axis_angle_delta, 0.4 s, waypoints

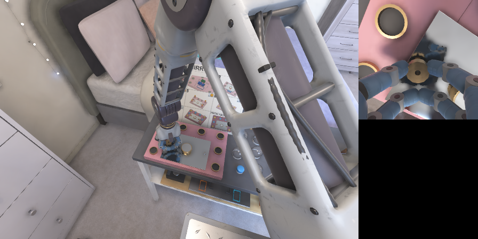R 597 357 53, 0 1 -100, 53 -85 0, 19, tips 19 -18 146, 18 17 146, -18 6 142, -18 -5 142. Base. Camera 247 211 672, 62 18 -76, 28 -96 0

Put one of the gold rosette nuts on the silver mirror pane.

position: -0.3 1.3 0.0; rotation: 0.00 0.01 -1.00 52.2; gripper: 0.4; thumb: 0.0 1.5 -0.6; index: 0.0 -2.3 -1.0; middle: 0.0 -1.0 -0.5; ring: 0.0 0.9 -0.5
base: 0.0 0.0 0.0
